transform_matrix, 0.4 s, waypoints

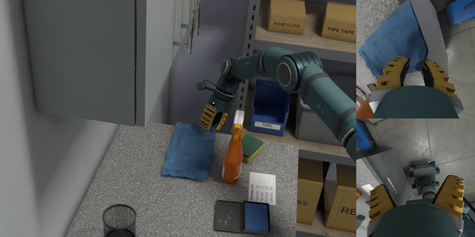R 459 75 248, 0 0 -100, 0 -100 0, 87. L 469 667 25, -39 21 -90, 79 -42 -44, 27. Camera -905 384 1058, 78 22 -59, 31 -95 5
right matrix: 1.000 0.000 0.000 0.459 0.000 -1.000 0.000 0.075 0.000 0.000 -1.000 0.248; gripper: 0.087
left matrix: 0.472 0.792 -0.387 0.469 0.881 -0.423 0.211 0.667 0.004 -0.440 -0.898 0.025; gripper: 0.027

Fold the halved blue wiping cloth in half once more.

left matrix: 0.467 0.807 -0.361 0.472 0.884 -0.427 0.189 0.665 -0.002 -0.407 -0.913 0.022; gripper: 0.014
